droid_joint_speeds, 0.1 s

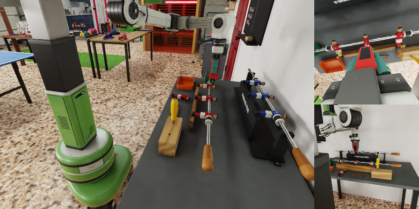R joints -71 79 87 102 -80 -95 -30, 753 143 1073, 0 0 -100, 0 -100 0, 46. Torso joints 544. Base. Camera 693 -782 1366, -23 83 -50, 96 26 0

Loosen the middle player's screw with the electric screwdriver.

[-0.01, -0.03, 0.02, 0.01, 0.03, 0.02, 0.00, 0.61, 0.000, 0.000, 0.000, 0.00]
